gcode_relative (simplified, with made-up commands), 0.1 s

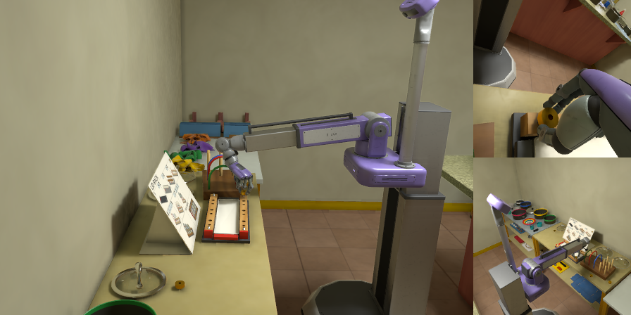R 633 70 913, 0 0 -100, -83 56 0, 23, tips 15 28 122, 24 65 123, 6 67 123, -8 29 65, -16 31 57. Base. Camera 739 1984 1659, -3 -96 -29, -100 3 2

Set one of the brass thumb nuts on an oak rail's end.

G91 G1 X-0.2 Y0.9 Z-0.7 A0.0 B0.0 C0.0 S8.0
